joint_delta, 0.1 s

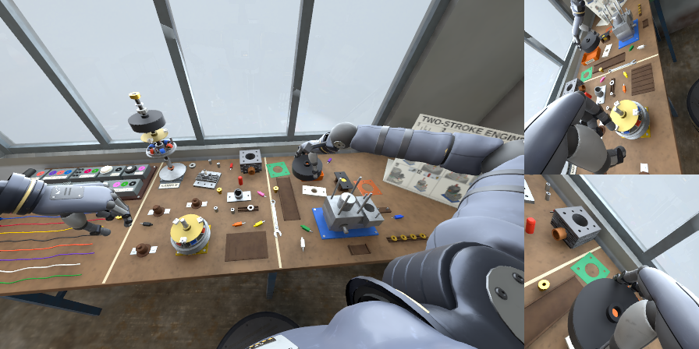R joints 101 80 -113 110 64 -47 41, 525 -401 925, 0 0 -100, 100 0 0, 96, tips 16 -18 121, 22 110 122, 4 108 125, -13 105 121, -28 102 104. L joints 105 65 -101 114 120 -61 -40, 440 191 1023, 0 0 -100, -13 99 0, 14, tips 15 -26 125, 15 -68 126, 6 -44 74, -10 -40 66, -22 -39 59. Torso joints 675. Base. Head -24 45. Camera 124 -33 1389, 65 -29 -71, -41 -91 0

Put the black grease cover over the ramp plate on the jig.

R494468523557478470550500t498518504i498486505m500494501r502495501 L500500500500500500500499t500500500i500500500m500501500r500500499l500500500 B500500500
